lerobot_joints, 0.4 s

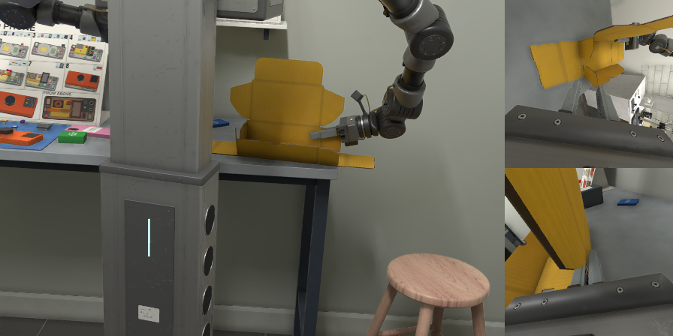R joints 49 40 -112 59 8 62 -137, 445 -224 47, -8 96 -28, 100 8 0, 3. L joints 37 50 -81 129 -27 -27 -66, 328 87 152, 17 -73 -66, -30 -68 67, 28. Torso joints 884. Base. Camera -1236 -452 495, 92 22 -31, 25 -97 5
{"right_j1.pos": 49.3, "right_j2.pos": 40.4, "right_j3.pos": -112.1, "right_j4.pos": 59.4, "right_j5.pos": 7.5, "right_j6.pos": 62.3, "right_j7.pos": -137.3, "right_grip.pos": 2, "left_j1.pos": 37.0, "left_j2.pos": 49.9, "left_j3.pos": -80.9, "left_j4.pos": 128.8, "left_j5.pos": -27.2, "left_j6.pos": -26.5, "left_j7.pos": -65.6, "left_grip.pos": 25, "t1.pos": 883.9, "forward.pos": 0.0, "left.pos": 0.0, "turn_left.pos": 0.0}

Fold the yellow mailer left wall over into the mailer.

{"right_j1.pos": 47.9, "right_j2.pos": 39.8, "right_j3.pos": -110.3, "right_j4.pos": 56.9, "right_j5.pos": 8.0, "right_j6.pos": 65.4, "right_j7.pos": -136.5, "right_grip.pos": 0, "left_j1.pos": 35.9, "left_j2.pos": 54.6, "left_j3.pos": -84.6, "left_j4.pos": 123.3, "left_j5.pos": -22.7, "left_j6.pos": -13.6, "left_j7.pos": -122.0, "left_grip.pos": 25, "t1.pos": 883.7, "forward.pos": 0.1, "left.pos": 0.0, "turn_left.pos": 0.0}
